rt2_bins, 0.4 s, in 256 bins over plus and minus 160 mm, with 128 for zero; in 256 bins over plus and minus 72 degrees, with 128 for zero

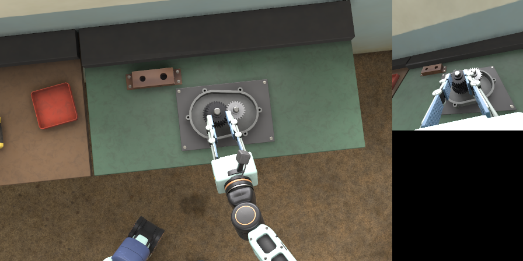R 503 134 121, 56 63 -53, 75 -67 0, 35. Camera 370 102 1427, 6 5 -100, 58 -82 -1

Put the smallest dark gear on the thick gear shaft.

0 102 99 173 128 128 129 144
